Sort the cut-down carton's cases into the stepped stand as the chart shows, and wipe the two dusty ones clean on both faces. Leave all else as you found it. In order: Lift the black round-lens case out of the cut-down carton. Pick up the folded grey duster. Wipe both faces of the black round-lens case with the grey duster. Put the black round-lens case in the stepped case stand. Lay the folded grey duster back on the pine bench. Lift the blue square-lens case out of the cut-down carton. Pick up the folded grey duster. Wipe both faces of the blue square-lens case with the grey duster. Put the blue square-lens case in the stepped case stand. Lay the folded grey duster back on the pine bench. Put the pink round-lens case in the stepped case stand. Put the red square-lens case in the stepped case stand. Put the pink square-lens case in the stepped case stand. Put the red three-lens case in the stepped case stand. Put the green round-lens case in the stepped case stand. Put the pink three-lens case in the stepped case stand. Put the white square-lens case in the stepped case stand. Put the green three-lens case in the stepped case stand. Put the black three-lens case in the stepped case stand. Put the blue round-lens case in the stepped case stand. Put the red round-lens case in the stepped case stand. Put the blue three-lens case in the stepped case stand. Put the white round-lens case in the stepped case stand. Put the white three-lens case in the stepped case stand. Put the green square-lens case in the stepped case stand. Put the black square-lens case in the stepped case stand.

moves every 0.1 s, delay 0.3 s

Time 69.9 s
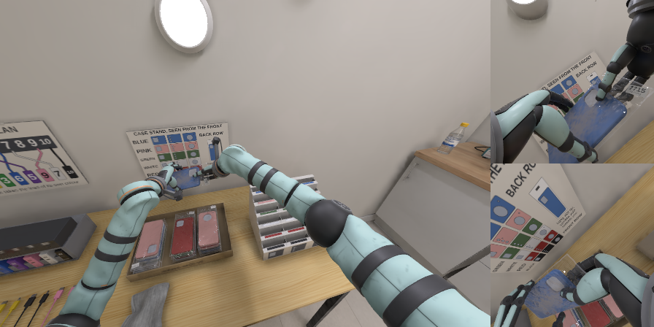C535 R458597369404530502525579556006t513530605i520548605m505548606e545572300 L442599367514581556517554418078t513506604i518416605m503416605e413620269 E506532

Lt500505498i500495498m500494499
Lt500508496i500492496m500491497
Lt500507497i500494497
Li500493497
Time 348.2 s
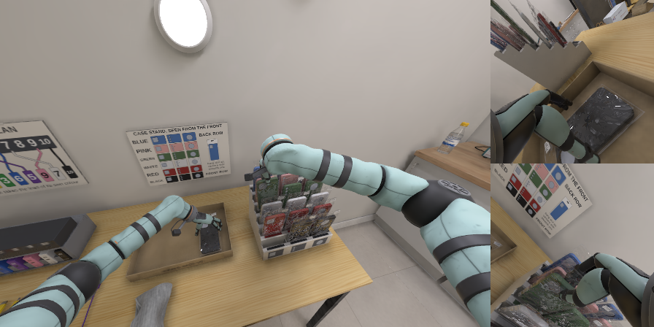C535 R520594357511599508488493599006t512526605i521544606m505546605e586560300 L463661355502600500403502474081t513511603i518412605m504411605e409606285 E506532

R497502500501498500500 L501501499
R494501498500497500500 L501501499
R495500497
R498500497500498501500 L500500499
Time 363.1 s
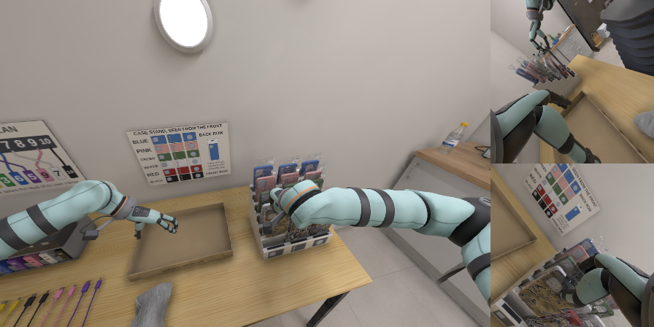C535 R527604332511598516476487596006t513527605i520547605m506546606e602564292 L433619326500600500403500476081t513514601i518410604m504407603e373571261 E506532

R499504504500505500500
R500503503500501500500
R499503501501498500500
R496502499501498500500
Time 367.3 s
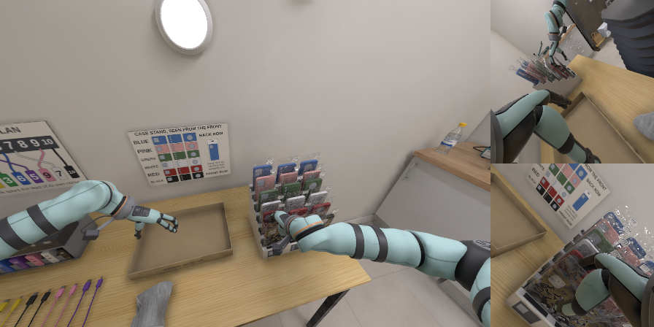C534 R530627335498599515477485596047t512510604i520569605m505570605e608581285 L433618327500600501403500476081t513514601i518409603m504407603e372571263 E506532

R499463507
R504460504 Li500499499
R514459500499502500500m500513498
R526464494498503500500m500503500
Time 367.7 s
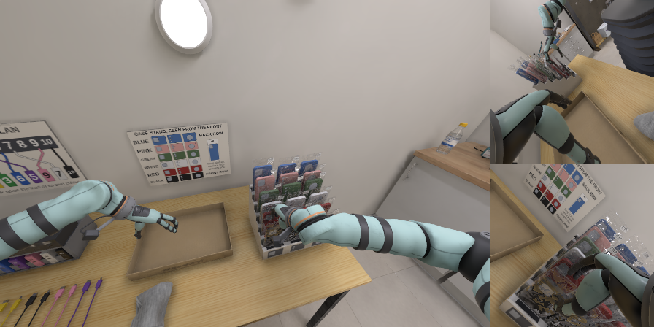C535 R530617335498599514477486596049t512510604i520569605m506574605e609574286 L433619327500600500403500476081t513514601i518409603m504407603e372571262 E506532

R537470487498504500500m500487502
R544475483498505500500m500484502
R547477483499505500500m500488501
R546478484499506500500
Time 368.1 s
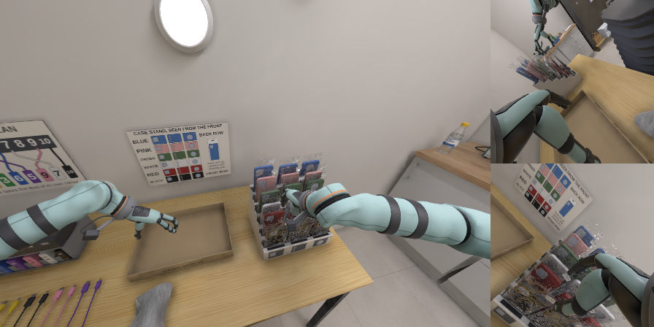C535 R541602332498599512481487597053t512510604i520569605m506581604e618562279 L433619326500600500403500476081t513514601i518411604m504407603e373571260 E506532

R545478485498506500500m500497500
R543479486498505500500
R540480487498505499500
R533483488498504499500
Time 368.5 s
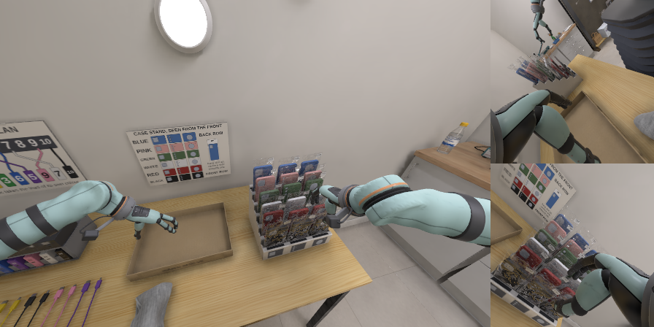C535 R560592326499599511490489599047t512510604i520569605m506569605e630551263 L433619326500600500403500476081t513514601i518411604m504407603e372571261 E506532

R523488491499503500500
R513493495
hold
hold
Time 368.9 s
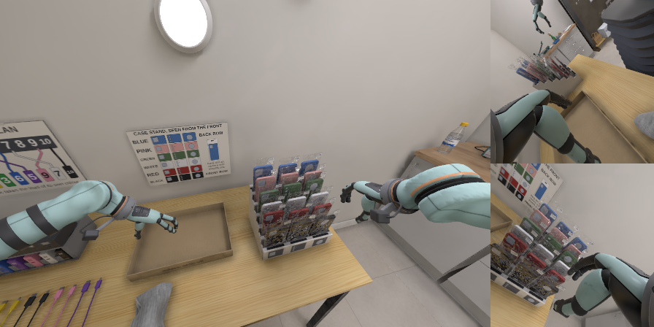C535 R574586321499600509495491599046t512510604i520569605m506569605e634542247 L433619326500600500403500476081t513514601i518411604m504407603e372571261 E506532

hold
hold
R501498498
hold
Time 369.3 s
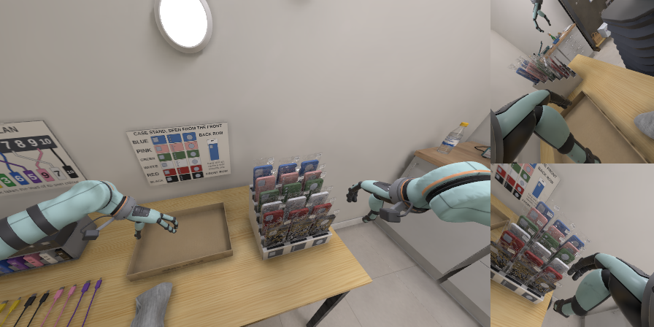C535 R576585321500600509496491600046t512510604i520569605m506569605e635542246 L433619326500600500403500476081t513514601i518411604m504407603e373571261 E506532

Li500497498
hold
hold
hold
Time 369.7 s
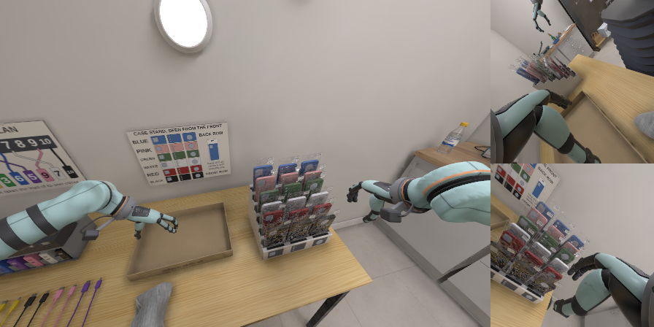C535 R576585321500600509496491599046t512510604i520569605m506569605e635541246 L433619326500600500403500476081t513514601i518411604m504407603e372571261 E506532

hold
hold
hold
hold
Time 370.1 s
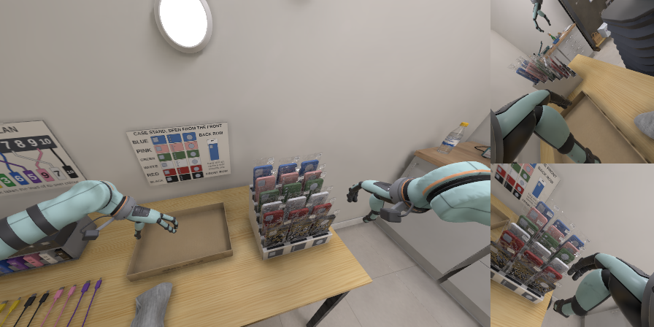C535 R576585321500600509496491600046t512510604i520569605m506569605e635542246 L433619326500600500403500476081t513514601i518411604m504407603e372571261 E506532

hold
R500499499
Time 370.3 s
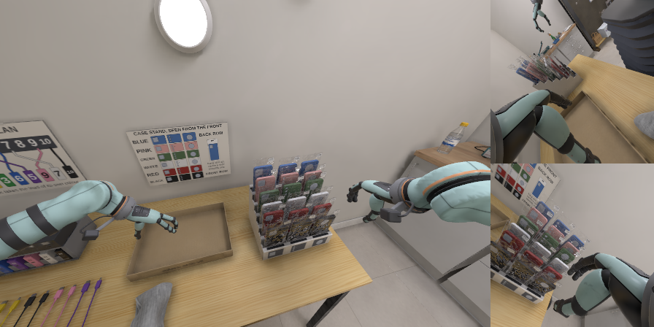C535 R576585321500600509496491599046t512510604i520569605m506569605e635542246 L433619326500600500403500476081t513514601i518411604m504407603e372571261 E506532

done
